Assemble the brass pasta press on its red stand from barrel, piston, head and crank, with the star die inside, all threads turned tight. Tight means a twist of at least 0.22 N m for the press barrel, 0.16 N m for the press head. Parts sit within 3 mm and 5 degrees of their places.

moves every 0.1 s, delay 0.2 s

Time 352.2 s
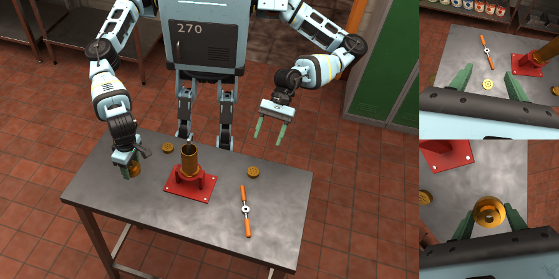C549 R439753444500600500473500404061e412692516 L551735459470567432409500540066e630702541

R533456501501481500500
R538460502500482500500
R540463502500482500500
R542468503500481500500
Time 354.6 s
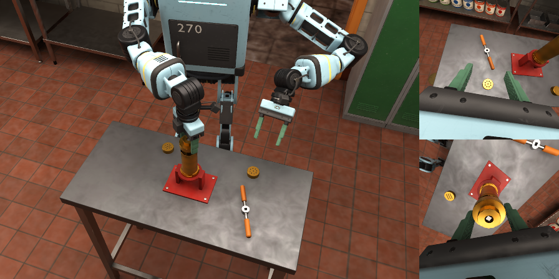C549 R487727448499600499552500414061e443677511 L551735459470567432409500540066e630702541

R500507500
R500506500
R500505500
R500505500
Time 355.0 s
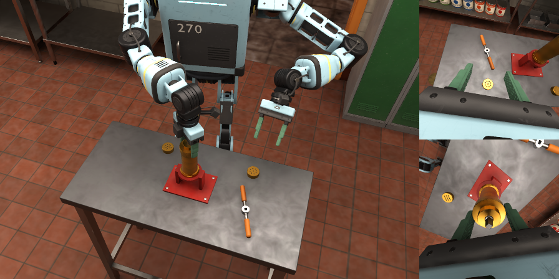C549 R487731448499600499552500414061e442679511 L551735459470567432409500540066e630702541

hold
hold
hold
hold
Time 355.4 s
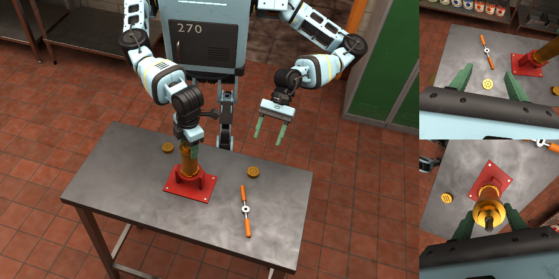C549 R487733448499600499552500414061e443680511 L551735459470567432409500540066e630702541

R501502500500511500500
R501502500500524499500
R501502500500537499500
R501502500499547499500
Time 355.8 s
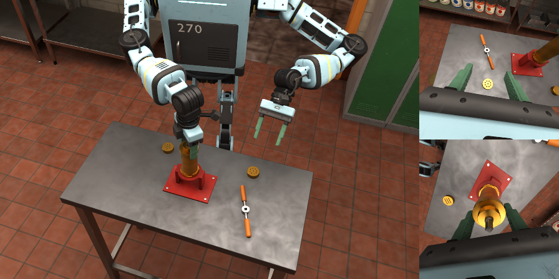C549 R487733448499600499541500409061e443680511 L551736459470567432409500540066e630702541

R501501500499552499500
R501501500499553499500
R501501500499553500500
R501501500499553500500e499506501
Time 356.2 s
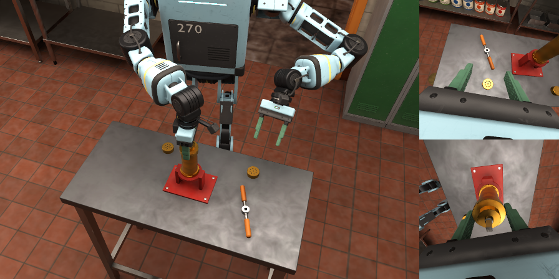C549 R487733448499600500472500404061e443680511 L551736459470567432409500540066e630702541

R501501500498553500500
R501501500498553500500
R500501500499552500500
R500501500499552501500
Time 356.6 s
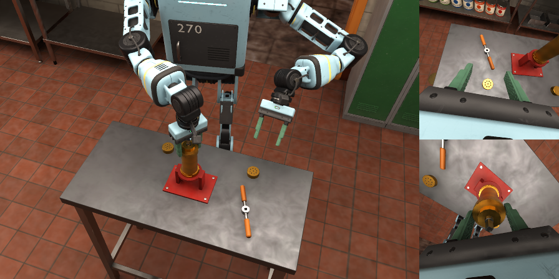C549 R487733448500600500411500454061e443682511 L551735459470567432409500540066e630702541

R500501500499553501500
R500501500499552501500
R500501500500552500500
R500501500500553500500
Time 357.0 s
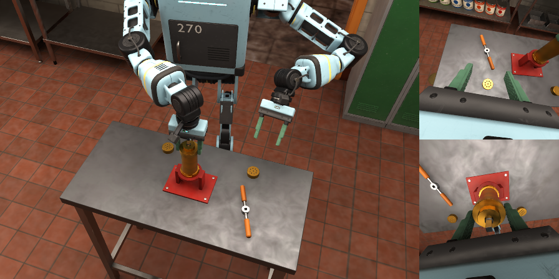C549 R487733448500600499405500532061e443683511 L551735459470567432409500540066e630702541

R500501500499553500500
R500501500499552500500
R500501500499552499500
R500501500499551499500
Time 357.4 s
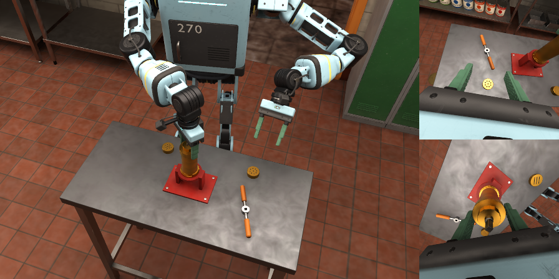C549 R487733448499600499457500590061e443683511 L551735459470567432409500540066e630702541

R500501500499541499500
R500501500499529500500e501506501
R500501500499516500500
hold
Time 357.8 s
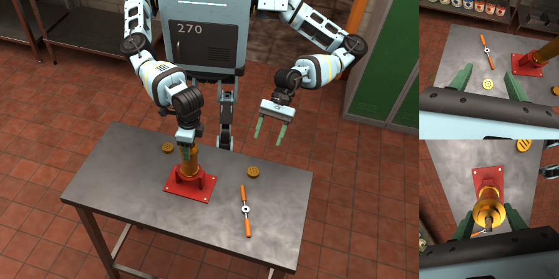C549 R487733448499600500523500597061e444684512 L551735459470567432409500540066e630702541

hold
R500499500500500500500
hold
hold
hold
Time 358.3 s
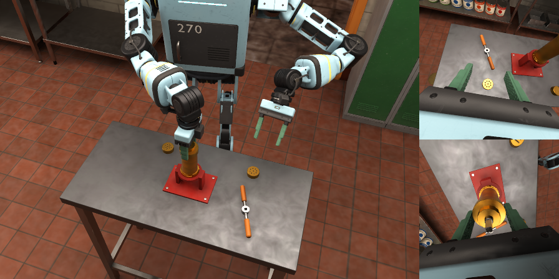C549 R487733448499600500532500595061e445685512 L551735459470567432409500540066e630702541

R500500501500500500512
R500501501499499500500
R500501500499493499500
R500501499500484499500
R501501499501469499500
R501500500501455500500
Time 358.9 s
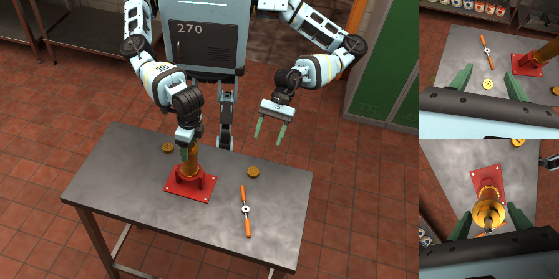C549 R487733448500600499528501596073e443686512 L551735459470567432409500540066e630702541

R500500500500450500500
R500500500500449500500
R499500500500449500500
R500500500500449500500
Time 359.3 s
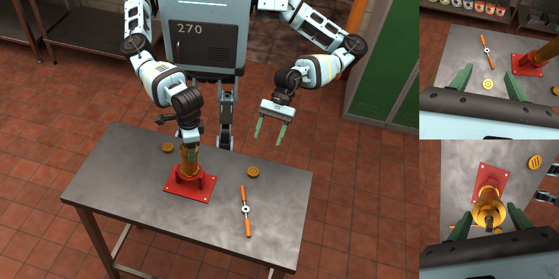C549 R487733448500600500468500595073e444684512 L551735459470567432409500540066e630702541

R500500500500449500500
R500500500500449500500
R500500500500449500500
R500500500500449500500
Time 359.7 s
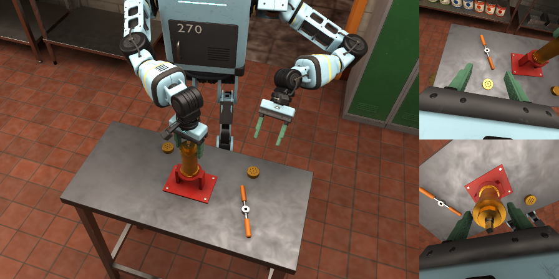C549 R487733448500600500411500545073e443683511 L551735459470567432409500540066e630702541

R500499499500449500500
R500499499500449500500
R500500500500449500500
R500501500500449500500
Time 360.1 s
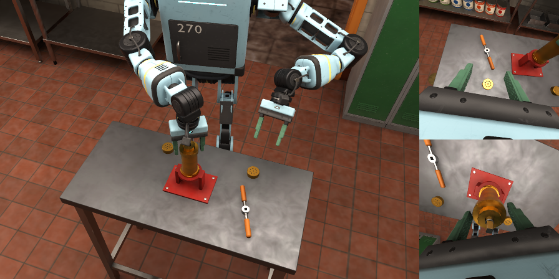C549 R487733448500600500405500469073e443682511 L551735459470567432409500540066e630702541

R500500500500449500500
R500500500500449500500
R500500500500449500500
R500500500500449500500
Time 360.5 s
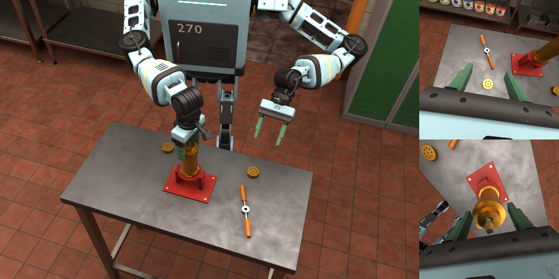C549 R487733448500600500454500411073e443681511 L551735459470567432409500540066e630702541

R500500500500449500500
R500500500500449500500
R499499500500449500500
R499499500500449500500
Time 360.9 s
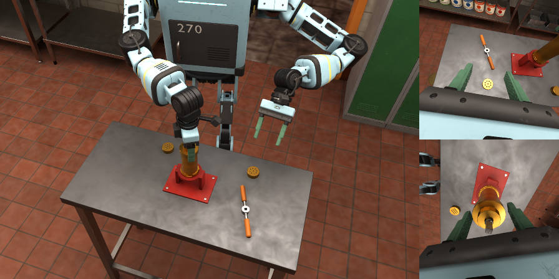C549 R487734448500600500530500405073e442681511 L551735459470567432409500540066e630702541

R500500500501449501500
R501501500500450501500
R501500500500458500500
R499500500500468500460
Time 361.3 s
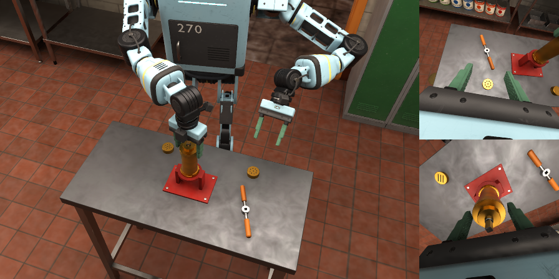C549 R487733448500600500589500454073e442680511 L551735459470567432409500540066e630702541

R500500500500482500460
R500500500500494500460
R500500500500499500490
R500500500500502500490
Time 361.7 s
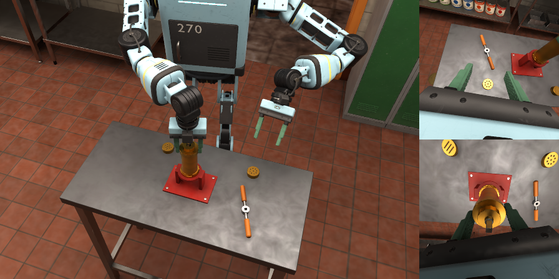C549 R487733448500600500600500501061e442679511 L551735459470567432409500540066e630702541

R500500500500512500490
R500500500500523500500
R501500500500535500500
R501500500500546500500e502505500
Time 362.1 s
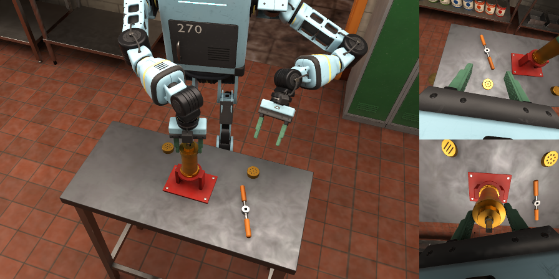C549 R487733448500600500600500494061e442679511 L551735459470567432409500540066e630702541

R501500500500550499500
R501500500500550499500
R501500500500551500500
R501500500500551500500
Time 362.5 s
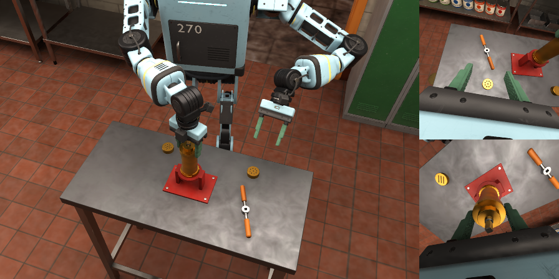C549 R487733448500600500577500436061e442681511 L551735459470567432409500540066e630702541

R501500500500551499500
R501500500499551500500
R501500499499550500500
R501500499499550500500
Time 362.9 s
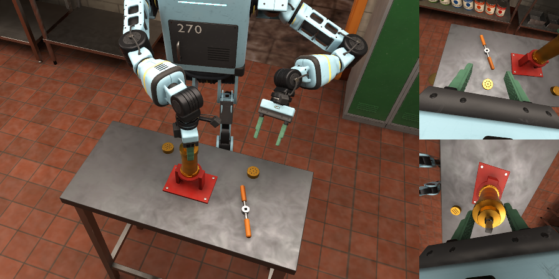C549 R487733448500600500509500400061e443681511 L551735459470567432409500540066e630702541

R501500499499551500500
R501500499499551500500
R501500499499551500500
R501500499499551500500
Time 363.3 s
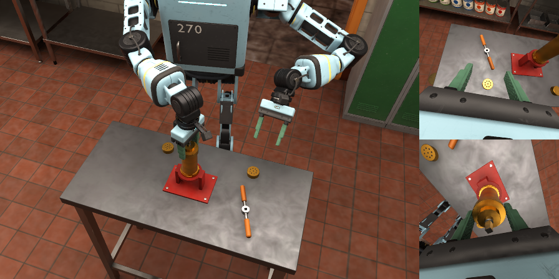C549 R487734448500600500437500422061e443682511 L551735459470567432409500540066e630702541

R501500499499551500500
R501500499499551500500
R501501499500550500500
R501501499500550500500e503505501
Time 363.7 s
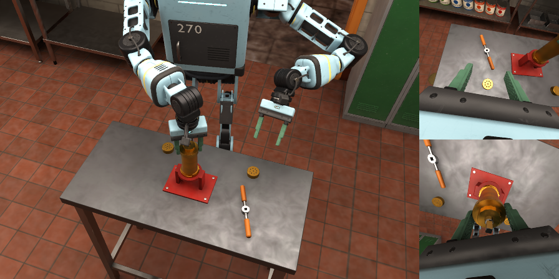C549 R487734448500600500401500489061e443682511 L551735459470567432409500540066e630702541

R501501499500551500500
R501501500500551500500
R500501500500551500500
R500501500500551500500
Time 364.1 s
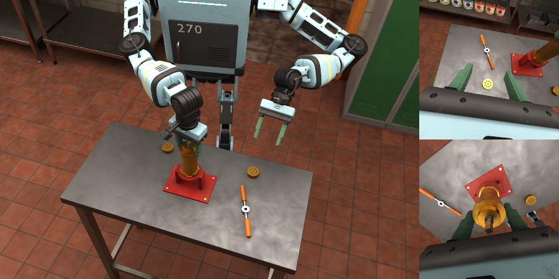C549 R487734448500600500421500562061e443684511 L551735459470567432409500540066e630702541

R500501500500551500500
R501501500500549500500
R501501500500540500500
R501501500500528500500
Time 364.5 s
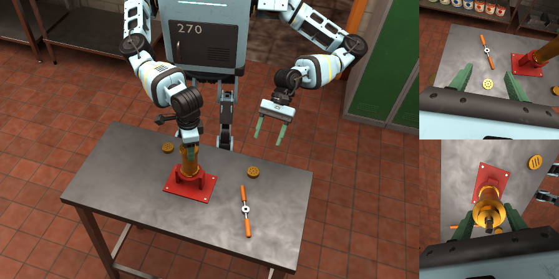C549 R487734448500600500488500599061e443685511 L551735459470567432409500540066e630702541

R500501500500515500500
R500501500500505500500
hold
hold
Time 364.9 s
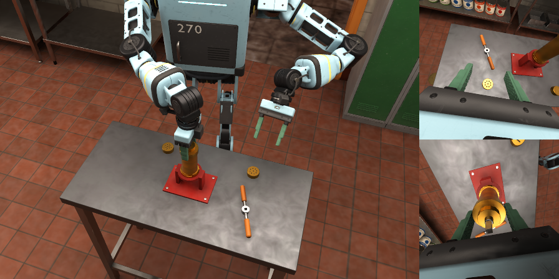C549 R487734448500600500532500595061e444685512 L551735459470567432409500540066e630702541

R501501500500500500511
R501501500500499500500
R500500500500493500500
R499499500500484500500
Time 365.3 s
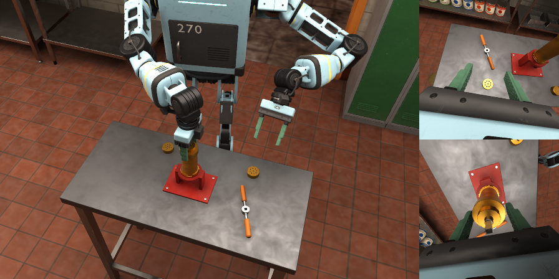C549 R487734448500600500533500594072e444685512 L551735459470567432409500540066e630702541

R499499500500469500500
R500500500500455500500
R500500500500450500500
R500500500500449500500
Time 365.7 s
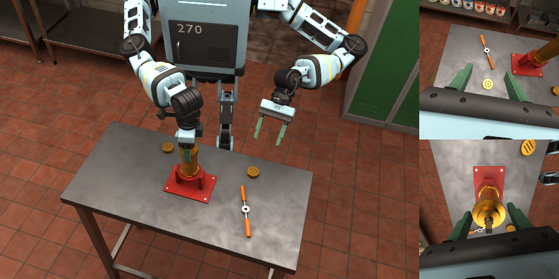C549 R487734448500600500498500600072e443685511 L551735459470567432409500540066e630702541

R500500499500449500500
R500500500500449500500
R500500500500449500500
R500500500500449500500
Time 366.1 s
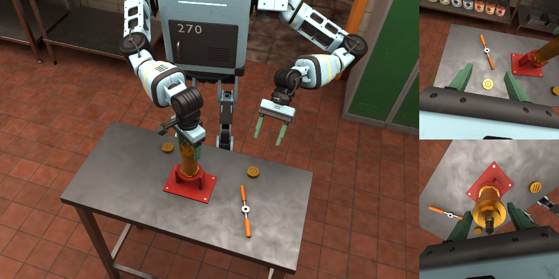C549 R487734448500600500428500570072e443683511 L551735459470567432409500540066e630702541

R500500500500449500500
R500500499500449500500
R500500500500449500500
R500500500500449500500
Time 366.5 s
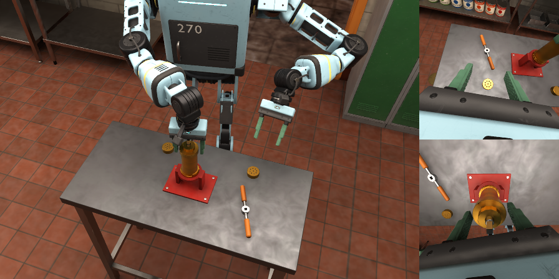C549 R487734448500600500400500499072e443683511 L551735459470567432409500540066e630702541

R500500500500449500500
R500500500500449500500
R500500500500449500500
R500500500500449500500
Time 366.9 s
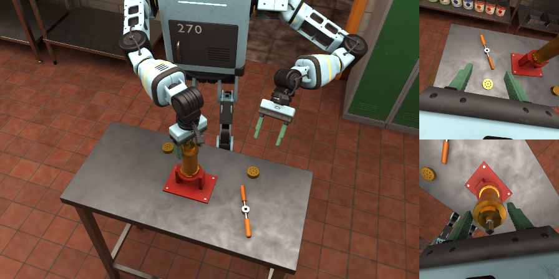C549 R487734448500600500430500429072e443682511 L551735459470567432409500540066e630702541

R500500500500449500500
R500500500500449500500
R500499499500449500500
R499499499500449500500
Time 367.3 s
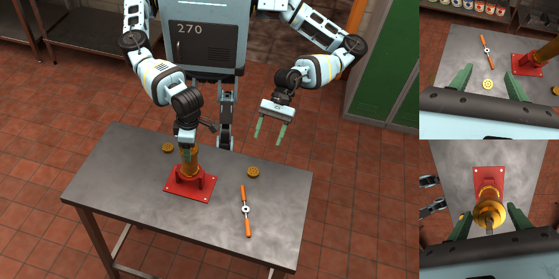C549 R487734448500600500501500400072e442681511 L551735459470567432409500540066e630702541

R500500500500449500500
R500501501500449500500
R500500500500449501500
R500500500500450501500
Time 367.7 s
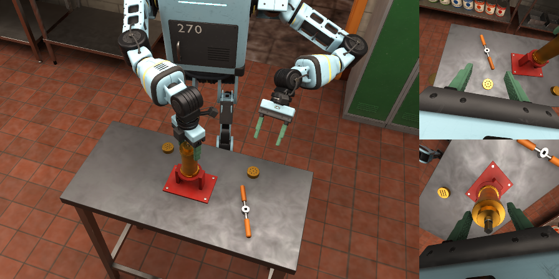C549 R487734448500600500571499430072e442680511 L551735459470567432409500540066e630702541

R500500500501457500500
R500500500501468500460
R500500500500482500460
R500500500500494500460
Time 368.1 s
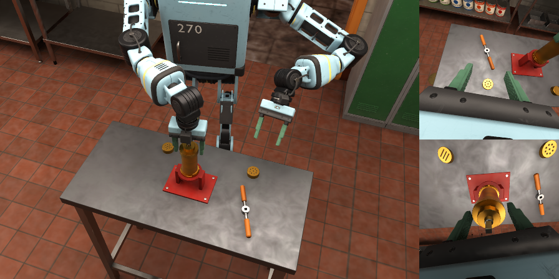C549 R487734448500600500600500491072e442680511 L551735459470567432409500540066e630702541

R501500500500500500460
R500500500500502500490
R500500500500511500490e500504501
R500500500500523500490
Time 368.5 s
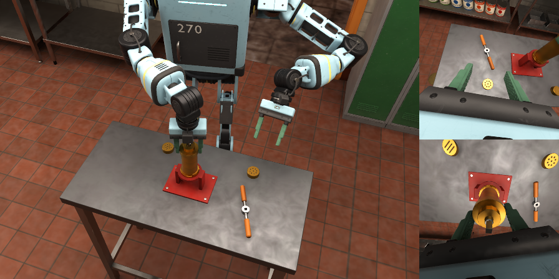C549 R487734448500600500600500501062e442679511 L551735459470567432409500540066e630702541

R501500500500536500500
R501500500500546500500
R501500500500550500500
R501500500499550500500
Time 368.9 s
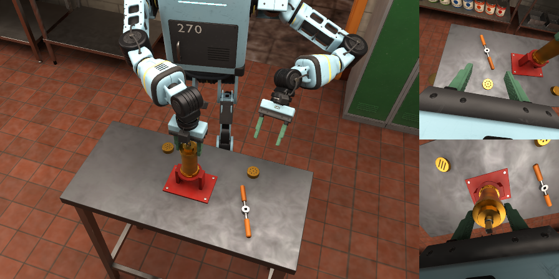C549 R487734448500600500591500460062e443680511 L551735459470567432409500540066e630702541

R501500500499550500500
R501500500500551499500
R501500500500551499500
R501500500499551500500
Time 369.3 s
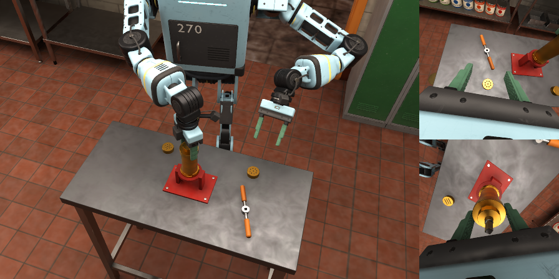C549 R487734448500600500537500407062e443681511 L551735459470567432409500540066e630702541

R501500500499551500500
R501500499499551500500
R501500499499551500500
R501500499499550500500
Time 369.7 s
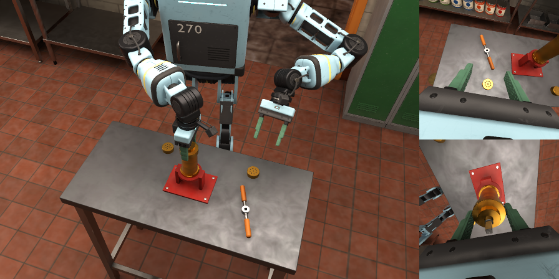C549 R487734448500600500461500408062e443681511 L551735459470567432409500540066e630702541

R501500499499550500500
R501500499499551500500e500505501
R501500499499551500500
R501500499499551500500
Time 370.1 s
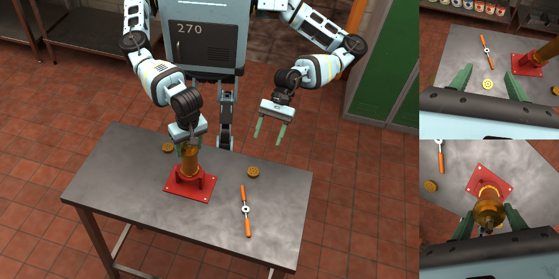C549 R487734448500600500408500461062e443682511 L551735459470567432409500540066e630702541

R501500499499551500500
R501500499500551500500
R501500499500551500500
R500500500500550500500
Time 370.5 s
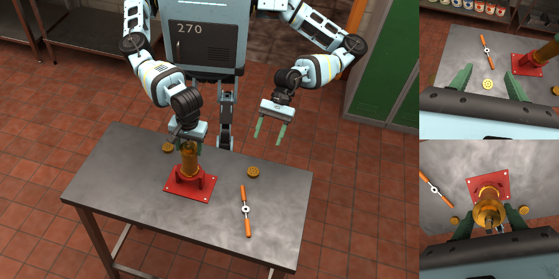C549 R487734448500600500407500537062e443683511 L551735459470567432409500540066e630702541

R500500500500550500500
R500501500500551500500
R500501500500551500500
R500501500500549500500
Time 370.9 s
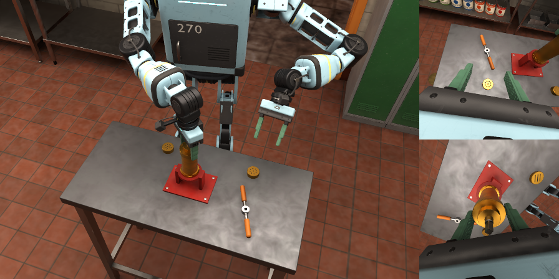C549 R487734448500600500460500592062e443684511 L551735459470567432409500540066e630702541

R500501500500540500500
R500501500500529500500
R500501500500516500500
hold
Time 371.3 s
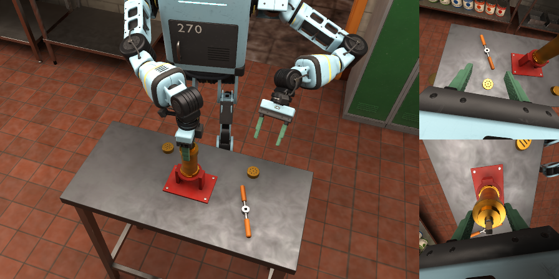C549 R487734448500600500525500597062e443685512 L551735459470567432409500540066e630702541

hold
R500500500500500500511
R500500500500499500500
R500500500500493500500
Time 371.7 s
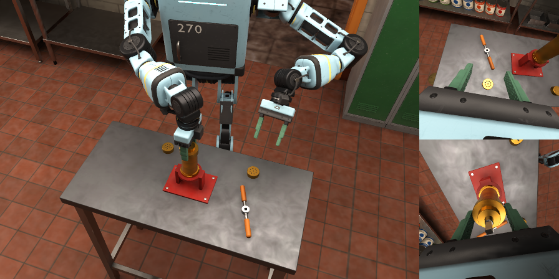C549 R487734448500600500534500594063e444685512 L551735459470567432409500540066e630702541

R500500500500484500500
R500500500500468500500
R500500500500455500500
R500500500500450500500
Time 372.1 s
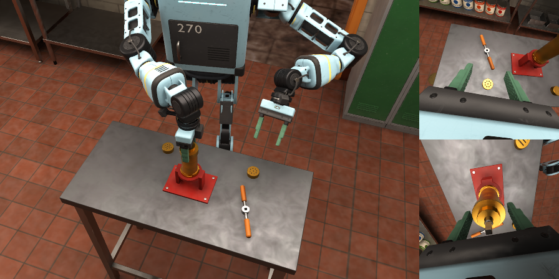C549 R487734448500600500516500599073e443685512 L551735459470567432409500540066e630702541

R500499500500449500500
R500500500500449500500
R500500499500449500500
R500500499500449500500
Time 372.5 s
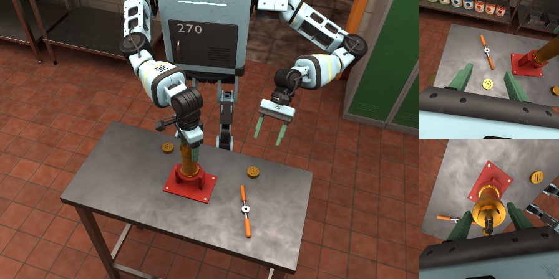C549 R487734448500600500443500582073e443684511 L551735459470567432409500540066e630702541

R500500500500449500500
R500500500500449500500
R500499500500449500500
R500500500500449500500
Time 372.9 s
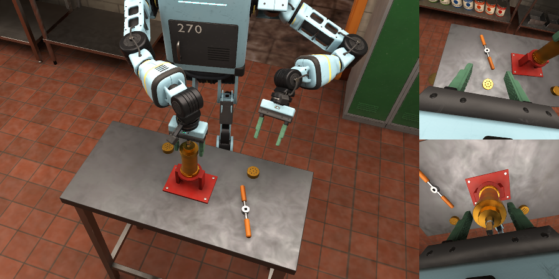C549 R487734448500600500402500518073e443683511 L551735459470567432409500540066e630702541

R500500500500449500500
R500500500500449500500
R500500500500449500500e499502500
R499500500500449500500
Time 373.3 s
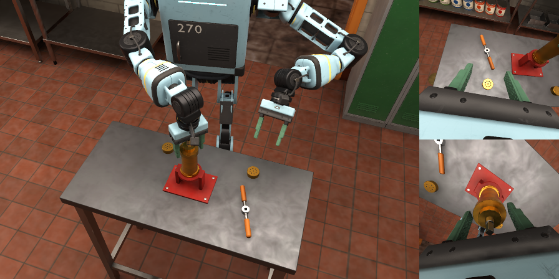C549 R487734448500600500417500444073e443682511 L551735459470567432409500540066e630702541

R500501500500449500500
R500499499500449500500
R500500500500449500500
R500500500500449500500
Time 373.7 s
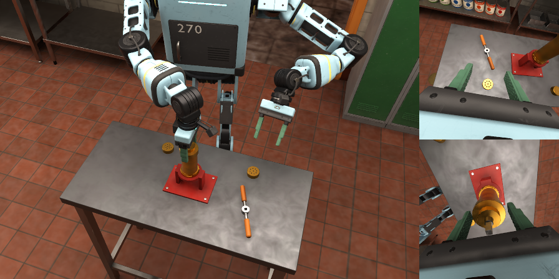C549 R487734448500600500481500402073e443682511 L551735459470567432409500540066e630702541

R500500500500449500500
R500500500500449500500
R500500500500449500500
R500500500500449500500
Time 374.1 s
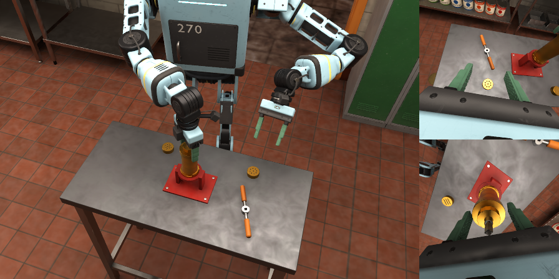C549 R487734448500600500556500417073e442681511 L551735459470567432409500540066e630702541

R500500500500450500500
R500500500500458501500
R500500500500468501460
R500500500500482500460
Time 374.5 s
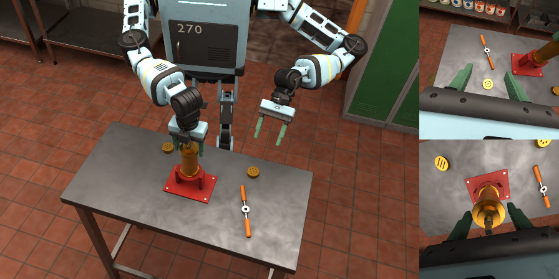C549 R487734448500600500598499478073e442680511 L551735459470567432409500540066e630702541

R500500500500494500460
R501500500500499500460
R500500500500502500490
R500500500500512500490
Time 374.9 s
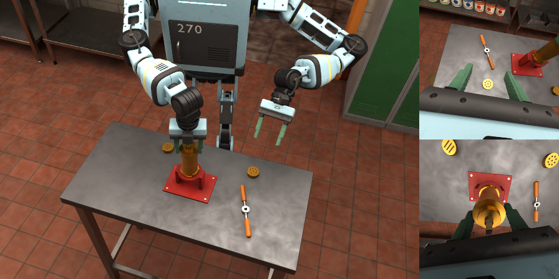C549 R487734448500600500600500501062e442680511 L551735459470567432409500540066e630702541

R500500500500523500490
R501500500500536500500
R501500500500546499500
R501500500500550499500
